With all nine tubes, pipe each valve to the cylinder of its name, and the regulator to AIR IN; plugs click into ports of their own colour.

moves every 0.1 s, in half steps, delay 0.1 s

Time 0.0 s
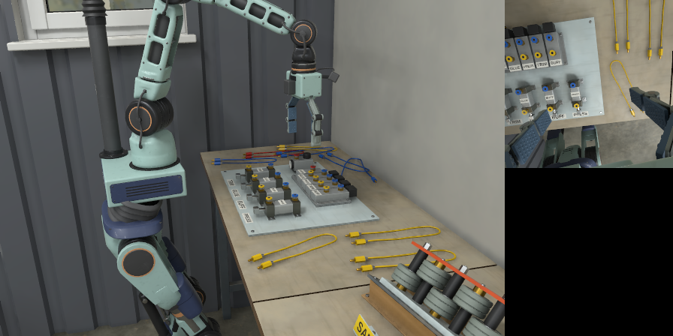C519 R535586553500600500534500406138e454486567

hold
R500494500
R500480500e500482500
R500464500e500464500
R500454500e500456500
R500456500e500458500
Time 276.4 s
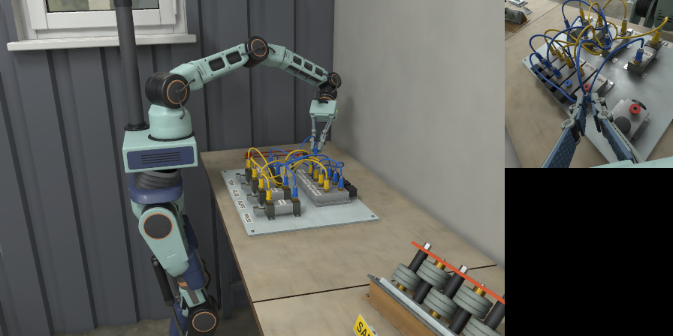C519 R558621650475571434407502537012e502537663

R513500433
R515500433
R513500441
R510500453
R507500471e506490485
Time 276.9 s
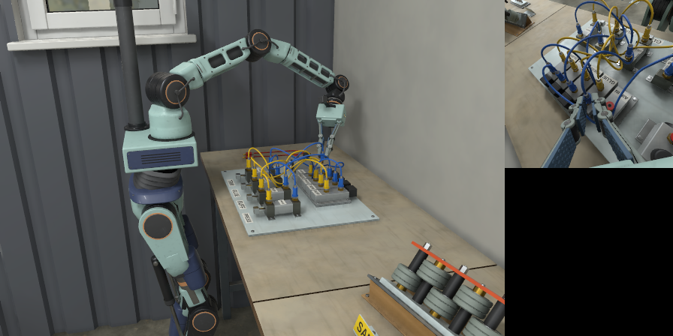C519 R562621633475571434407502538012e504532658

hold
hold
R500500502
hold
R498508500
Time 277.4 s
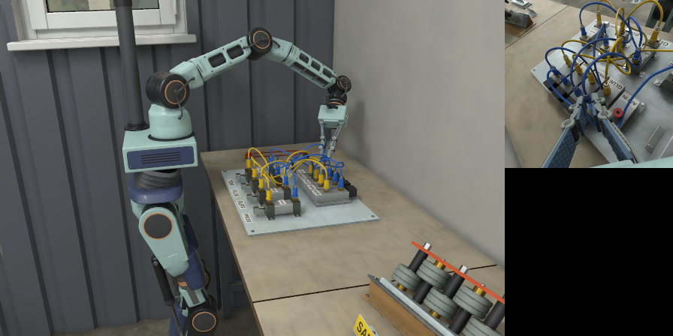C519 R563621629475571434407502537012e505531656

R498518502502500500500
R498522502
R500518500
R500516500
R500516500
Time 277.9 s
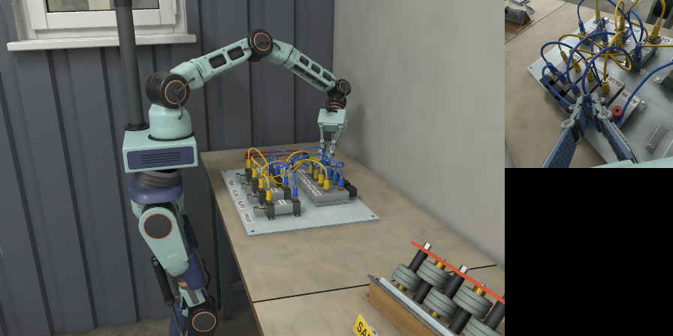C519 R562625629475572435407502537012e506533656

R500518500502500498500
R498524500
R498532500504500499500
R500534502506500499500
R500542502508500499500
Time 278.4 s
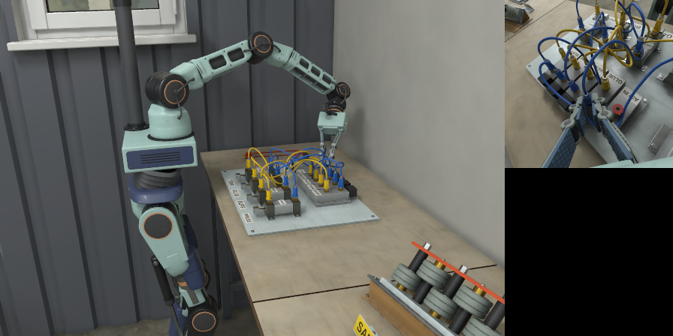C519 R563628629476572435407503538012e506534657

R500548502510498500500
R500548502
hold
R500530502506500499500
R500514500504500501500
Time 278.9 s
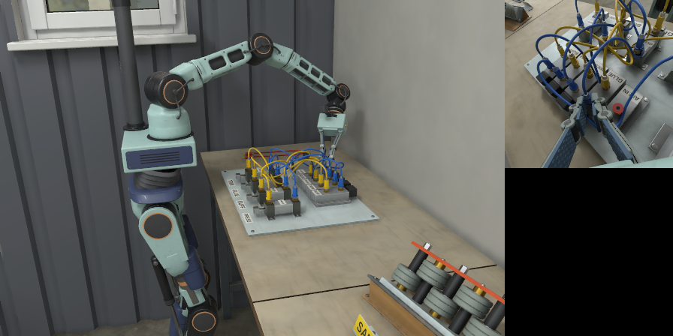C519 R563629629476572435407503537012e507536656

R500506500502500500500
R500498500
R500496500
R500496500500500500500
hold
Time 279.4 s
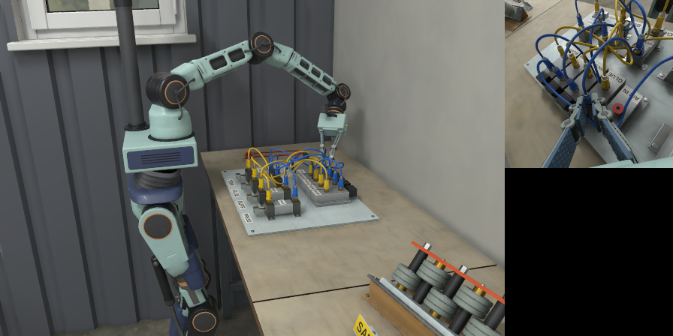C519 R563629629476572435407502538012e506534657

hold
R500500502500500502516
R500502502
hold
R500500502
R504486513500498498500
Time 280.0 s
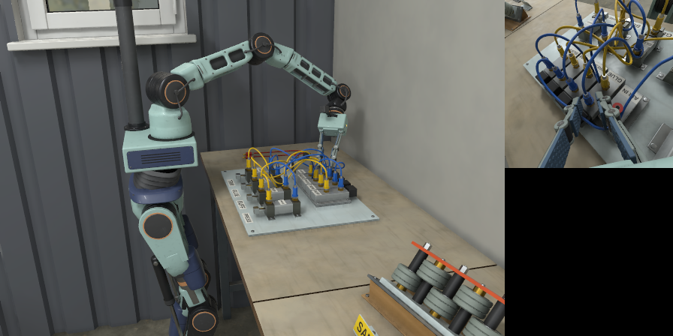C519 R563629629475572435407502538028e507535656

R508466528502494498500
R505438535511486498500
R498414538519474495500
R484398538528462492500
R470394538533454493500
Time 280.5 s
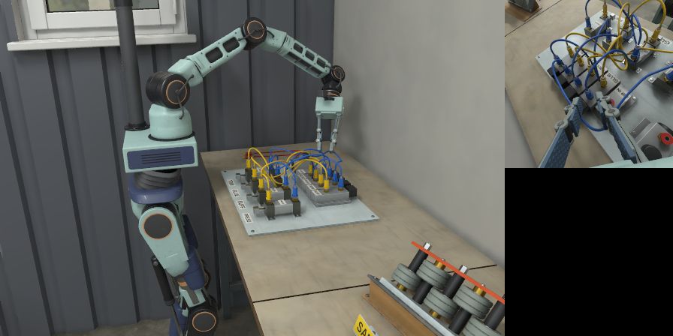C519 R563614637487579440403502524028e500522657

R458408546537448498500
R450424559540444502500
R443440568541442509500
R440450573543442513500
R441464576542442517500
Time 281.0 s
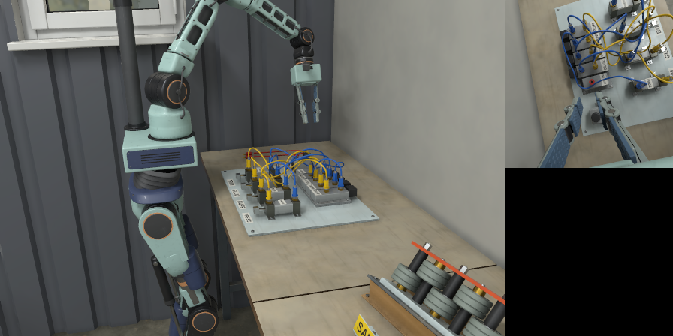C519 R550592652509596472404501473028e475486642

R441480578539442520500
R443506578536442526500
R445530578535442532500
R449552581533442536500
R451566581529442537500
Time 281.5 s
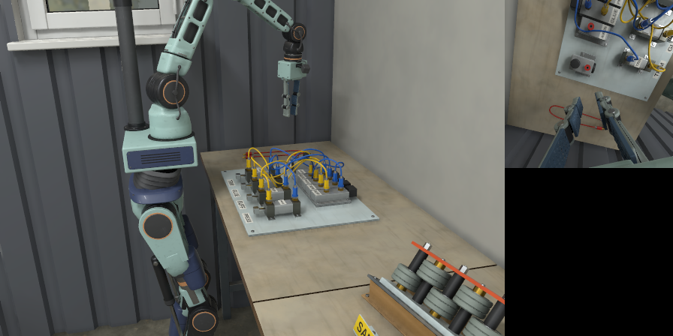C519 R534593673493599508433501426028e471480630

R449572581524440540500
R449574581520442542500
R451574581516444541500
R451572581511444542500
R451570577506446539500
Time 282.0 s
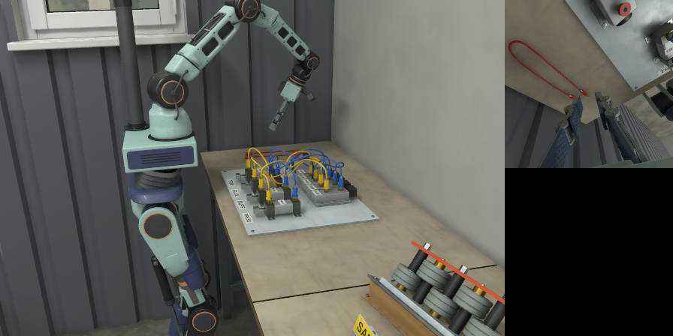C519 R520611695451587509482500402028e495500639

R454570572502452537500
R461564553500464526500
R471556528499480516500
R484532512501492506500
R495512503502498502500
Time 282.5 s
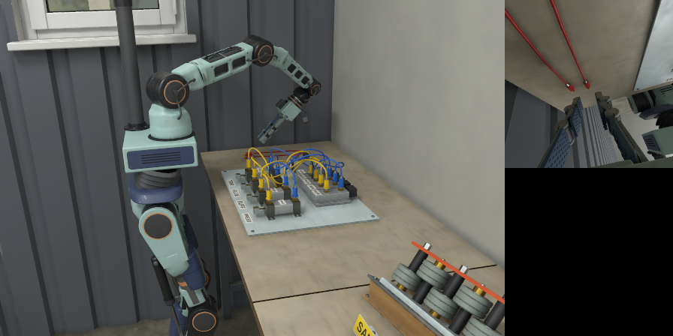C519 R510628708431571489516500401028e506536658

hold
hold
hold
hold
R486514498
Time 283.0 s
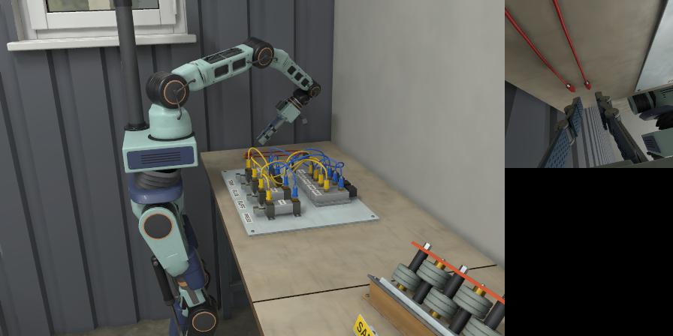C519 R510628709431571489516500401028e506538659

R470530495500498500500
R456542495
R452546494500498500500
R458542495500498500500
R470536497
